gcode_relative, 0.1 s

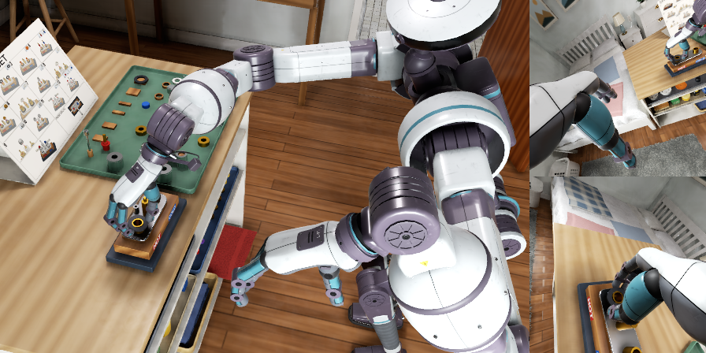R 796 309 936, 1 -1 -100, 75 66 0, 38, tips 21 28 153, 33 86 154, 9 88 154. L 451 679 1228, 1 0 -100, -100 0 -1, 119, tips 21 14 152, 30 -130 154, 6 -130 154. Camera 506 1171 1927, 0 -73 -68, -100 -6 6

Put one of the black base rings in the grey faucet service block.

T1 G91 G1 X0.3 Y0.3 Z-0.3 A0.0 B0.0 C0.0 S23.5
